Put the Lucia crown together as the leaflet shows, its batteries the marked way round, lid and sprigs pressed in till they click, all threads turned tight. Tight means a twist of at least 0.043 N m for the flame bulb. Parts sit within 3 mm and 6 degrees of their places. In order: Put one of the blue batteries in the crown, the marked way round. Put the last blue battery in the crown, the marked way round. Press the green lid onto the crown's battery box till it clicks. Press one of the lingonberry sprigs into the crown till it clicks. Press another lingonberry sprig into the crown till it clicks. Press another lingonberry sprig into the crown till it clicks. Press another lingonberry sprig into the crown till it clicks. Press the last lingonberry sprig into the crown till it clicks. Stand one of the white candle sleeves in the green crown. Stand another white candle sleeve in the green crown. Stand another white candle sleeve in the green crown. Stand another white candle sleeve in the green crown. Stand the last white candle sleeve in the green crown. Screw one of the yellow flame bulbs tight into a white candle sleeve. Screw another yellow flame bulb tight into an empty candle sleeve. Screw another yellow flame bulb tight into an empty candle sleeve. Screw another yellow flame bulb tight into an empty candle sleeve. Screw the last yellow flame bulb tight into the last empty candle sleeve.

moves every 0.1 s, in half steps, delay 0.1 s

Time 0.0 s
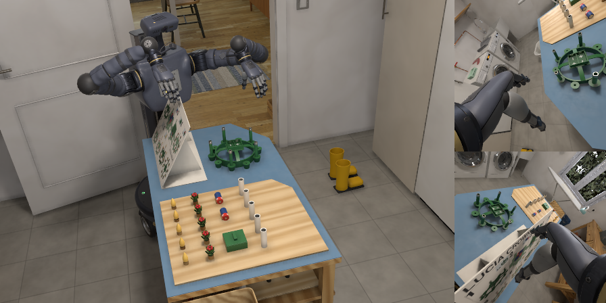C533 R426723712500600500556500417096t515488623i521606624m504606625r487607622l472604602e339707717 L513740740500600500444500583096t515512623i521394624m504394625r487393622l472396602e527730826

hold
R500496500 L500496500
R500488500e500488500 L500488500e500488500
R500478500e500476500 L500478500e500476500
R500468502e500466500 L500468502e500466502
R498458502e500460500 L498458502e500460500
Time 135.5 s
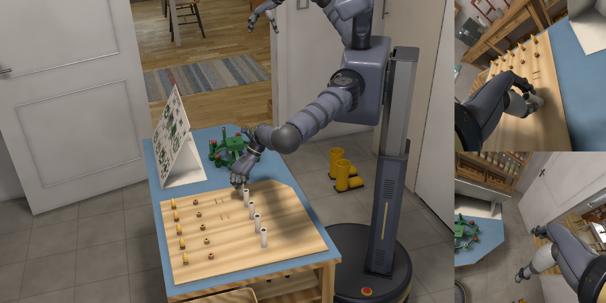C533 R530673750500600500407500536096t515488623i521606624m504606625r487607622l472604602e604657796 L496779618499600500583500556017t515470625i523438626m506438626r490460566l479461560e534697561

Lt500494498i500501499m500503498
Lt501487497i500502499m500506498r500500497l500500498
Lt502489498m500505499l501500497
Lt501490498i499504499m500506499r500500497
Li499505498m499507497r500500497l501499497
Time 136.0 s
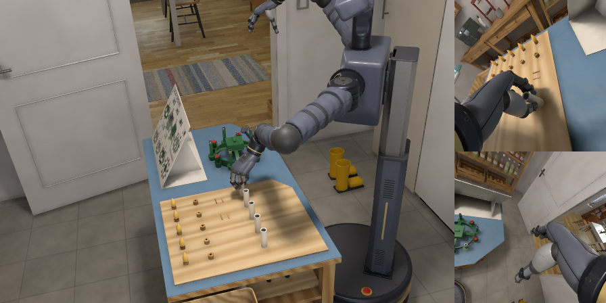C533 R530673750500600500407500536096t515488623i521606624m504606625r487607622l472604602e604657796 L496779618499600500583500556015t515468624i524439626m507437626r490460563l479461557e534697561

Lt501490497r500500497
Lr500500497l500500498
Lt501489497m500506498r500500497l500500498
Ll500500498
L500496500r500499497l500499498
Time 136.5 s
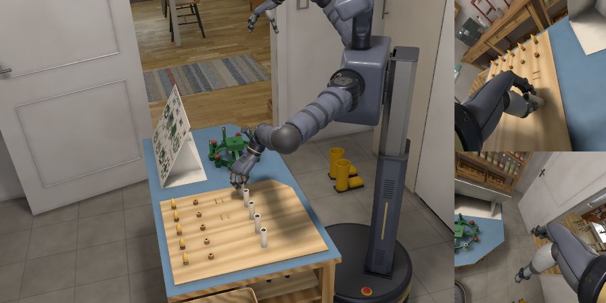C533 R530674750500600500407500536096t515488623i521606624m504606625r487607622l472604602e604657796 L496779618499600500583500556014t516468624i524440625m506439625r491460559l479460554e534697561

L500490500l500499498
L500476500
L500460500500502500500r499499499l500499499
L493444506500508500500
L480432512500514500500
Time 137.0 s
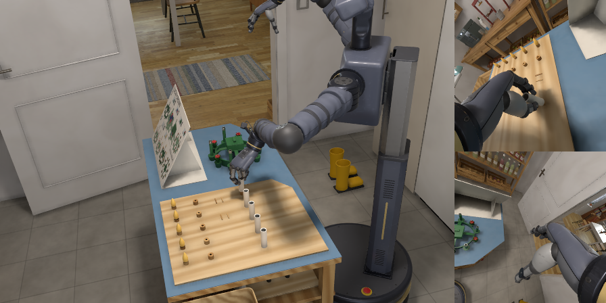C533 R530674750500600500407500536096t515488623i521606624m504606625r487607622l472604602e604657796 L496770618499600500584500554014t516468624i524440625m506438625r490458556l478459551e537694558

Re502500500 L461426529500522500500t500489497r500498499e498474502
L441428548500532498500e483470514
L428436565500538498500e469472527
L425448580500542500500e458476542
L429460589500546502500e455478549
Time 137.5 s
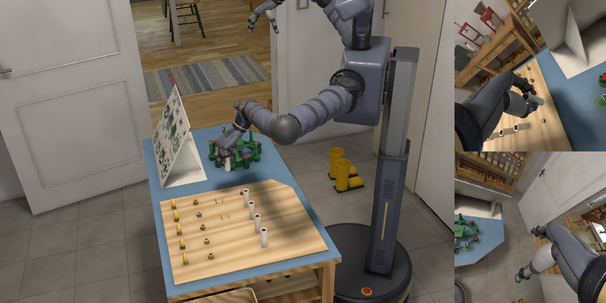C533 R530673750500600500407500536096t515488623i521606624m504606625r487607622l472604602e604657796 L482754630500600500595500530014t516468624i524440625m506438625r490457556l478458551e534689561

L437470597500548502500t500487496m500507497e453478557
L447478604500548502500t500486496i499505499m500508497
L456486610500548500500
L465492614502544500500
L476498618502542502500i499505498
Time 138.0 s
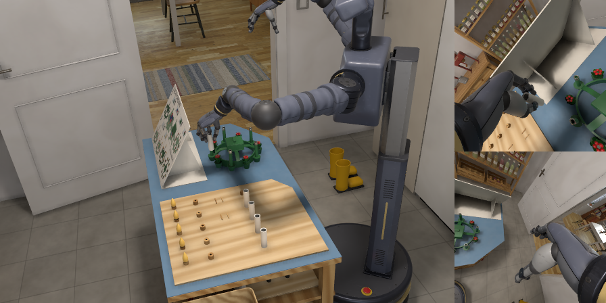C533 R530673750500600500407500536096t515488623i521606624m504606625r487607622l472604602e604657796 L467747658500600499599499486014t516468624i524440625m506438625r490457556l478458551e521684578

L487504611500536502500e465500573
L498508597500526502500e471498572
L505512572502518502500e481500553
L509518549502512500500e487510536
L506520527e492514520
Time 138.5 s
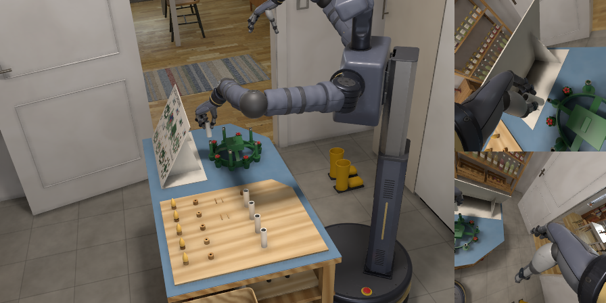C533 R530674750500600500407500536096t515488623i521606624m504606625r487607622l472604602e604657796 L465749683500600500592500460014t516468624i524440625m506438625r490457556l478458551e512683597

L502520510500502500500e496512509
L500518500e498508502
L500514500e500504500
hold
L500502500
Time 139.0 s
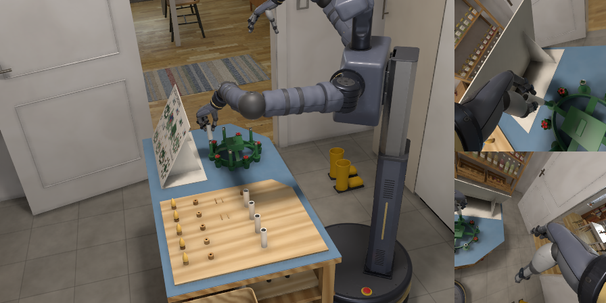C533 R530674750500600500407500536096t515488623i521606624m504606625r487607622l472604602e604657796 L466753686500600500591500459014t516468624i524440625m506438625r490457556l478458551e511686600

hold
hold
L500506502502500502500
L499512504
L499512504
L498506502
